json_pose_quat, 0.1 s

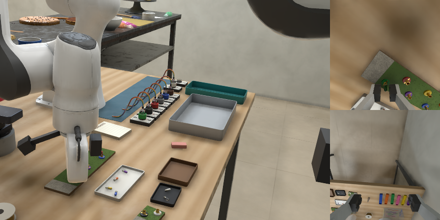R 694 -360 241, 0 0 -100, 0 -100 0, 80. L 252 -67 29, -4 -2 -100, -51 86 0, 14. Camera 575 -658 444, -21 90 -37, 97 25 7
{"right": {"position": [0.694, -0.360, 0.241], "rotation": [0.000, 1.000, 0.000, 0.000], "gripper": 0.080}, "left": {"position": [0.252, -0.067, 0.029], "rotation": [0.023, 0.266, -0.964, 0.006], "gripper": 0.014}}

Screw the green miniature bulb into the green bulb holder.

{"left": {"position": [0.251, -0.067, 0.029], "rotation": [0.023, 0.264, -0.964, 0.006], "gripper": 0.009}}
